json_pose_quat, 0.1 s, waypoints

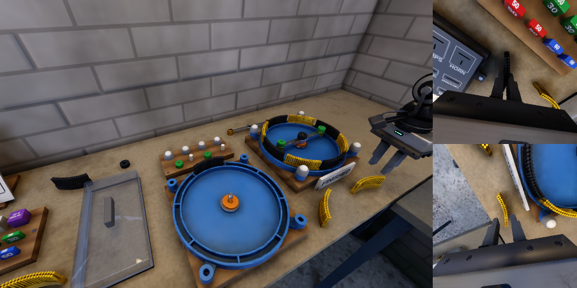R 374 -510 100, 0 0 -100, 100 6 0, 24. L 252 416 38, 0 0 -100, 62 -79 0, 8. Base. Camera 124 -18 446, 76 -16 -63, -20 -98 0
{"right": {"position": [0.374, -0.510, 0.100], "rotation": [0.001, -0.687, -0.727, -0.001], "gripper": 0.024}, "left": {"position": [0.252, 0.416, 0.038], "rotation": [0.000, -0.945, -0.327, 0.000], "gripper": 0.008}, "base": [0.000, 0.000, 0.000]}

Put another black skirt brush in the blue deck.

{"right": {"position": [0.375, -0.508, 0.092], "rotation": [-0.001, -0.682, -0.731, 0.002]}, "left": {"position": [0.251, 0.417, 0.044], "rotation": [0.001, -0.944, -0.329, 0.001], "gripper": 0.000}}
